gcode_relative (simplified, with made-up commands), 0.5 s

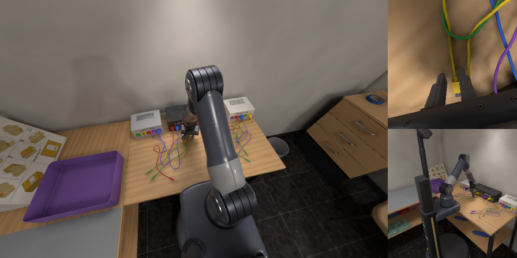R 509 60 24, 11 -3 -99, 30 95 0, 22. Base. Head -12 53. Camera 14 139 770, 59 -12 -80, -20 -98 0

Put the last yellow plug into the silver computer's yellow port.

G91 G1 X0.3 Y0.7 Z-9.6 A0.0 B0.0 C0.0 S27.5
